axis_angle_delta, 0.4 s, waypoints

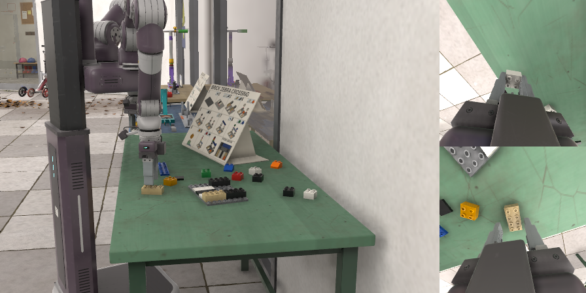R 12 -396 47, 0 1 -100, -56 -83 -1, 49. L 214 294 68, 0 1 -100, 57 -82 0, 31. Base. Camera -528 -1819 480, 47 86 -22, 88 -48 0

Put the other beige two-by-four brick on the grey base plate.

right position: 0.1 -0.5 -2.6
left position: 0.0 0.0 0.0; gripper: 0.0
base: 0.0 0.0 0.0
